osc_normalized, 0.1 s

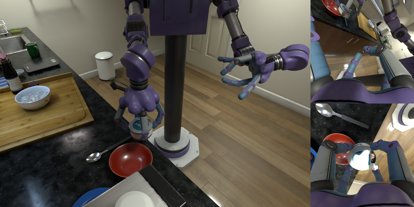R 789 -216 124, -4 -4 -100, -23 97 -3, 77, tips 0 -47 179, 46 -1 179, -1 50 179, -50 1 179. L 617 136 231, -3 -96 -29, 6 -29 96, 13, tips 0 16 179, 146 0 157, 0 -16 179, -143 0 160. Camera 1368 -166 644, -81 1 -58, 3 100 -2

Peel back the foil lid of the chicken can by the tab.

[0.087, -0.057, -0.008, -0.049, -0.087, 0.000, 0.37, 0.000, 0.000, 0.000, 0.000, 0.000, 0.000, 0.000, 0.000, 0.000, 0.000, 0.000, 0.000, 0.000, 0.000, 0.000, 0.000, 0.000, 0.000, 0.87, 0.000, 0.000, 0.000, 0.000, 0.000, 0.000, 0.000, 0.000, 0.000, 0.000, 0.000, 0.000]
